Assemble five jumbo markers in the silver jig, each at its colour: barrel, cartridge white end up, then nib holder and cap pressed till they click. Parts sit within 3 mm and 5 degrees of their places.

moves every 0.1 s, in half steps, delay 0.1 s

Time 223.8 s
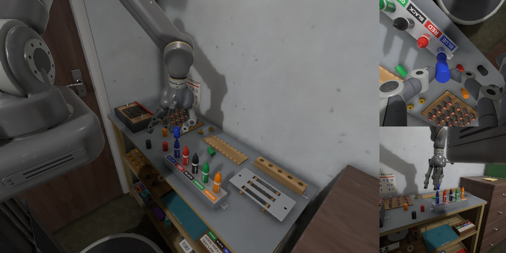C533 R490600399496600501402495518019t500477676i530595676m500520678r470594676e424460406

R499526498
R498530501
R500528500
R500524500e508520514
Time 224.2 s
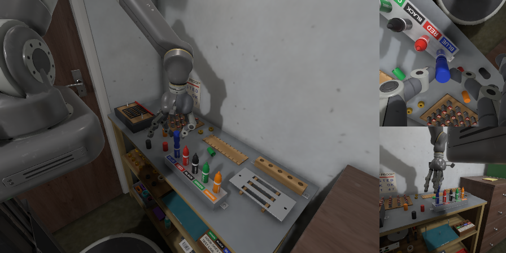C533 R490605399495600501402495518019t500477676i530595676m500520678r470594676e427464408

R499520498e506518511
R500516500e506512508
R500508500
hold
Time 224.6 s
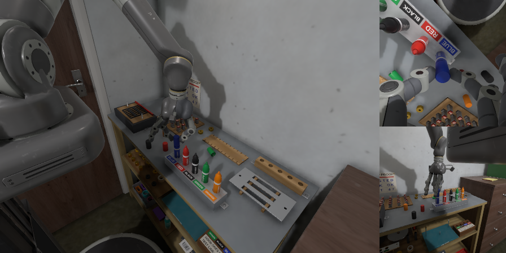C533 R490609399495600501402495518019t500477676i530595676m500520678r470594676e428467410

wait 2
Rt500506498m500490497
Rt500500501m500499500
Rt500498500m500501500
Rt500497500m500503500
Rt500496500m500504500
